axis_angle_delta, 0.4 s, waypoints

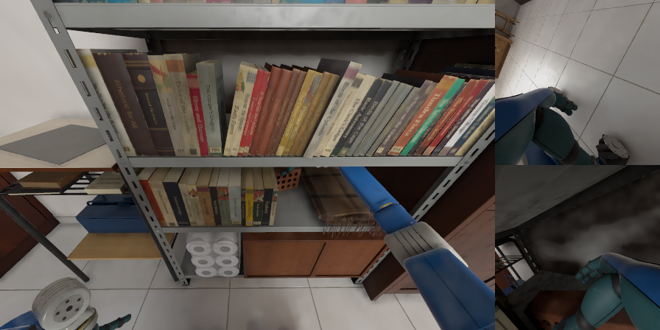R 702 -127 606, -23 84 -49, 97 26 0, 80, tips 15 -1 125, 21 94 125, 4 94 125. L 224 346 362, 29 -30 -91, 93 -14 34, 96, tips 15 12 123, 21 -106 124, 4 -106 125. Base. Head 0 34. Camera 140 1 999, 82 0 -57, 0 -100 0

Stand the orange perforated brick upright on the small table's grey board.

right position: 0.2 0.1 -3.0; rotation: -0.93 -0.29 0.23 7.3; gripper: 8.0; thumb: 0.0 0.0 0.0; index: 0.0 0.0 0.0; middle: 0.0 0.0 0.0
left position: 0.0 0.0 0.0
base: 0.0 0.0 0.0
